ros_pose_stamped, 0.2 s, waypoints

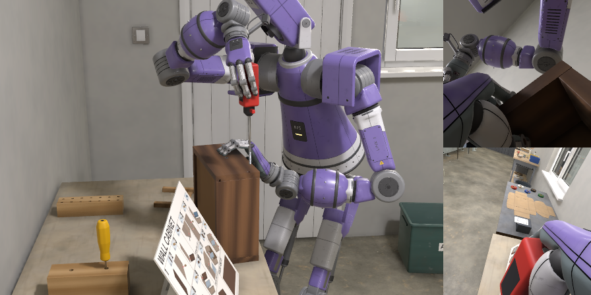R 435 107 479, -10 25 -96, 87 50 5, 32, tips -4 21 121, 23 64 124, 6 73 126, -14 68 122. L 353 -59 253, 82 -58 0, 2 3 -100, 10, tips 17 -34 124, 29 -59 125, 4 -58 125, -12 -58 122. Base. Camera 1644 1007 791, -74 -61 -29, -64 77 -1
right_pose: {position: {x: 0.4354, y: 0.1068, z: 0.4793}, orientation: {x: -0.493, y: -0.859, z: -0.087, w: 0.105}}
right_gripper: {position: 0.0322}
right_thumb: {thumb_x: -0.0040, thumb_y: 0.0215, thumb_z: 0.1209}
right_index: {index_x: 0.0230, index_y: 0.0642, index_z: 0.1242}
right_middle: {middle_x: 0.0056, middle_y: 0.0732, middle_z: 0.1261}
right_ring: {ring_x: -0.0140, ring_y: 0.0678, ring_z: 0.1221}
left_pose: {position: {x: 0.3533, y: -0.0594, z: 0.2526}, orientation: {x: -0.311, y: 0.635, z: -0.621, w: 0.338}}
left_gripper: {position: 0.0097}
left_thumb: {thumb_x: 0.0166, thumb_y: -0.0338, thumb_z: 0.1243}
left_index: {index_x: 0.0295, index_y: -0.0586, index_z: 0.1252}
left_middle: {middle_x: 0.0042, middle_y: -0.0584, middle_z: 0.1252}
left_ring: {ring_x: -0.0122, ring_y: -0.0580, ring_z: 0.1216}
base: {forward: 0.0000, left: 0.0000, turn_left: 0.000}

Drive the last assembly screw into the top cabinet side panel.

right_pose: {position: {x: 0.4356, y: 0.1054, z: 0.4793}, orientation: {x: -0.493, y: -0.859, z: -0.087, w: 0.105}}
right_gripper: {position: 0.0168}
right_thumb: {thumb_x: 0.0105, thumb_y: 0.0687, thumb_z: 0.1018}
right_index: {index_x: 0.0204, index_y: 0.0416, index_z: 0.1140}
right_middle: {middle_x: 0.0048, middle_y: 0.0531, middle_z: 0.1181}
right_ring: {ring_x: -0.0113, ring_y: 0.0598, ring_z: 0.1198}
left_pose: {position: {x: 0.3525, y: -0.0604, z: 0.2516}, orientation: {x: -0.310, y: 0.636, z: -0.620, w: 0.338}}
left_gripper: {position: 0.0000}
left_thumb: {thumb_x: 0.0205, thumb_y: -0.0710, thumb_z: 0.1053}
left_index: {index_x: 0.0194, index_y: -0.0366, index_z: 0.1142}
left_middle: {middle_x: 0.0050, middle_y: -0.0468, middle_z: 0.1195}
left_ring: {ring_x: -0.0118, ring_y: -0.0530, ring_z: 0.1199}
base: {forward: -0.0002, left: 0.0000, turn_left: 0.000}
